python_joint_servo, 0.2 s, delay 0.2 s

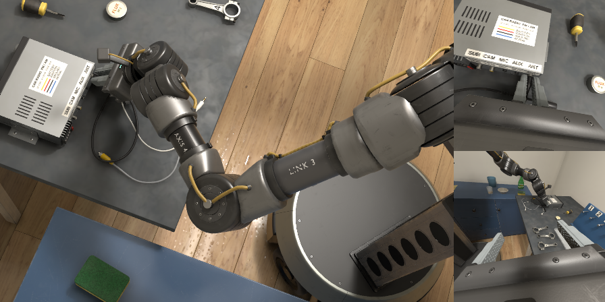R joints 88 27 -100 80 -24 50 -141, 554 -3 1142, -31 88 -37, 82 44 36, 110. L joints 9 53 -11 93 -40 -58 -82, 530 590 895, 50 41 -76, 63 -78 0, 12. Torso joints 843. Camera -44 827 2243, 21 -27 -94, -52 -84 12
right.servo_j([1.533, 0.466, -1.745, 1.405, -0.417, 0.867, -2.462])
right.gripper.move(0.110)
left.servo_j([0.156, 0.920, -0.194, 1.627, -0.692, -1.018, -1.424])
left.gripper.move(0.012)
torso.move(0.843)

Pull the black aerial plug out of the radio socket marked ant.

right.servo_j([1.533, 0.473, -1.743, 1.417, -0.417, 0.862, -2.461])
left.servo_j([0.127, 0.925, -0.182, 1.669, -0.702, -1.037, -1.396])
left.gripper.move(0.000)
